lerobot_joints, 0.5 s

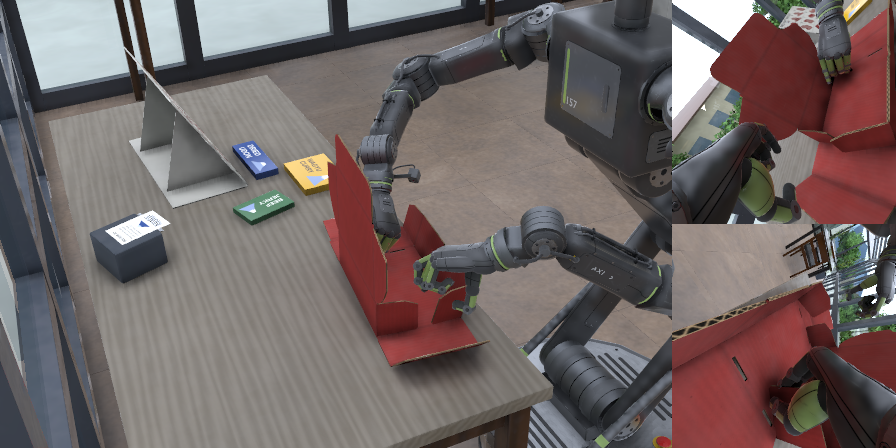R joints 58 41 -76 94 76 -41 -59, 525 -93 19, 49 1 -87, -9 100 -4, 0, tips 19 31 121, 21 45 124, 5 38 121, -12 47 122, -28 88 110. L joints 24 37 -12 110 55 -66 -31, 532 214 127, 41 -2 -91, -58 77 -28, 29, tips 16 -17 107, 16 -77 107, 6 -44 74, -10 -40 66, -22 -39 60. Torso joints 389. Base. Camera 1036 1166 975, -28 -80 -54, -93 37 -7
{"right_j1.pos": 58.4, "right_j2.pos": 41.0, "right_j3.pos": -76.3, "right_j4.pos": 94.1, "right_j5.pos": 75.9, "right_j6.pos": -40.9, "right_j7.pos": -58.9, "right_grip.pos": 0, "right_thumb_x.pos": 19.4, "right_thumb_y.pos": 30.9, "right_thumb_z.pos": 121.4, "right_index_x.pos": 20.8, "right_index_y.pos": 44.9, "right_index_z.pos": 123.7, "right_middle_x.pos": 5.0, "right_middle_y.pos": 38.3, "right_middle_z.pos": 120.6, "right_ring_x.pos": -12.1, "right_ring_y.pos": 47.2, "right_ring_z.pos": 121.8, "right_little_x.pos": -27.8, "right_little_y.pos": 88.0, "right_little_z.pos": 109.6, "left_j1.pos": 24.2, "left_j2.pos": 36.5, "left_j3.pos": -12.4, "left_j4.pos": 109.9, "left_j5.pos": 55.2, "left_j6.pos": -65.8, "left_j7.pos": -30.7, "left_grip.pos": 30, "left_thumb_x.pos": 16.3, "left_thumb_y.pos": -16.7, "left_thumb_z.pos": 106.6, "left_index_x.pos": 16.4, "left_index_y.pos": -76.8, "left_index_z.pos": 107.5, "left_middle_x.pos": 6.3, "left_middle_y.pos": -43.8, "left_middle_z.pos": 74.1, "left_ring_x.pos": -9.7, "left_ring_y.pos": -39.9, "left_ring_z.pos": 66.1, "left_little_x.pos": -21.6, "left_little_y.pos": -38.9, "left_little_z.pos": 59.9, "t1.pos": 388.8, "forward.pos": 0.0, "left.pos": 0.0, "turn_left.pos": 0.0}

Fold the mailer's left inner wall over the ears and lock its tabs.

{"right_j1.pos": 57.3, "right_j2.pos": 40.4, "right_j3.pos": -76.9, "right_j4.pos": 92.4, "right_j5.pos": 77.2, "right_j6.pos": -40.3, "right_j7.pos": -61.1, "right_grip.pos": 0, "right_thumb_x.pos": 18.8, "right_thumb_y.pos": 56.1, "right_thumb_z.pos": 111.7, "right_index_x.pos": 18.2, "right_index_y.pos": 28.4, "right_index_z.pos": 114.7, "right_middle_x.pos": 5.4, "right_middle_y.pos": 36.9, "right_middle_z.pos": 120.4, "right_ring_x.pos": -12.1, "right_ring_y.pos": 48.1, "right_ring_z.pos": 121.8, "right_little_x.pos": -27.7, "right_little_y.pos": 88.7, "right_little_z.pos": 109.7, "left_j1.pos": 5.6, "left_j2.pos": 26.6, "left_j3.pos": 4.9, "left_j4.pos": 118.7, "left_j5.pos": 36.1, "left_j6.pos": -52.7, "left_j7.pos": -9.4, "left_grip.pos": 29, "left_thumb_x.pos": 16.4, "left_thumb_y.pos": -16.4, "left_thumb_z.pos": 106.3, "left_index_x.pos": 16.1, "left_index_y.pos": -77.2, "left_index_z.pos": 107.2, "left_middle_x.pos": 6.3, "left_middle_y.pos": -43.8, "left_middle_z.pos": 73.7, "left_ring_x.pos": -9.7, "left_ring_y.pos": -39.9, "left_ring_z.pos": 65.6, "left_little_x.pos": -21.4, "left_little_y.pos": -38.9, "left_little_z.pos": 60.0, "t1.pos": 387.3, "forward.pos": 0.0, "left.pos": 0.0, "turn_left.pos": 0.0}
